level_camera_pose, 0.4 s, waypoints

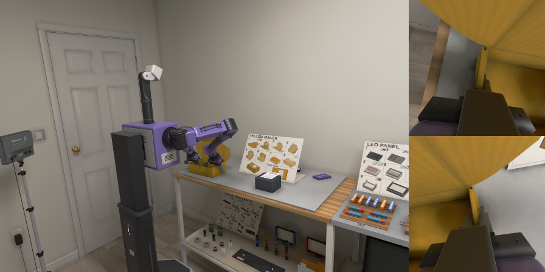R 80 611 1764, 33 86 39, 75 1 -66, 15. L -90 624 1911, 32 88 36, 75 0 -66, 13. Base. Camera 655, -1 20 98, 100 6 0
R520653691533586539575501434015 L478656728532588536575500434013 B500500500

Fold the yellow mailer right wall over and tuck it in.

R521655691533587538575500434007 L478657728533587537575500434004
